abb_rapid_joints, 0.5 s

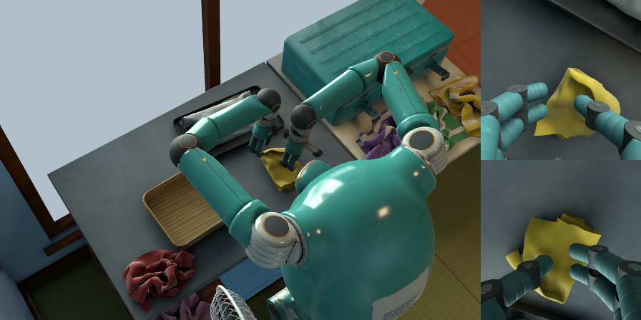R joints 83 45 -75 125 78 -87 -16, 323 -62 888, 2 2 -100, -41 91 1, 15, tips 0 -17 146, 12 16 146, -12 16 146. L joints 94 32 -81 97 -94 82 15, 414 -8 894, 1 1 -100, 35 -94 -1, 25, tips 0 22 146, 12 -21 147, -12 -21 146. Torso joints 476. Base. Camera -393 620 2466, 43 -29 -85, -53 -85 2
T_ROB_R: MoveAbsJ [82.8,44.6,-75.0,125.5,78.2,-86.6,-16.1], vmax, fine, tool0;
T_ROB_R: g_MoveTo 15.3;
T_ROB_R: Set_thumb [0.0,-16.6,145.5];
T_ROB_R: Set_index [11.5,15.8,146.5];
T_ROB_R: Set_middle [-11.5,15.8,146.3];
T_ROB_L: MoveAbsJ [93.7,31.7,-80.6,97.0,-93.5,82.3,15.3], vmax, fine, tool0;
T_ROB_L: g_MoveTo 25.4;
T_ROB_L: Set_thumb [0.0,21.6,145.7];
T_ROB_L: Set_index [11.5,-21.0,146.8];
T_ROB_L: Set_middle [-11.5,-20.9,146.3];
Set_torso [475.9];
Set_base [0.0,0.0,0.0];

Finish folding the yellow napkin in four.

T_ROB_R: MoveAbsJ [83.9,47.5,-76.5,125.0,80.7,-84.2,-37.0], vmax, fine, tool0;
T_ROB_R: g_MoveTo 16.0;
T_ROB_R: Set_thumb [0.0,-17.1,145.7];
T_ROB_R: Set_index [11.5,16.0,146.6];
T_ROB_R: Set_middle [-11.5,16.0,146.4];
T_ROB_L: MoveAbsJ [93.9,35.5,-81.5,101.2,-93.0,82.0,31.6], vmax, fine, tool0;
T_ROB_L: Set_thumb [0.0,21.5,145.7];
T_ROB_L: Set_index [11.5,-21.5,146.5];
T_ROB_L: Set_middle [-11.5,-21.0,146.3];
Set_base [-0.1,0.0,0.0];
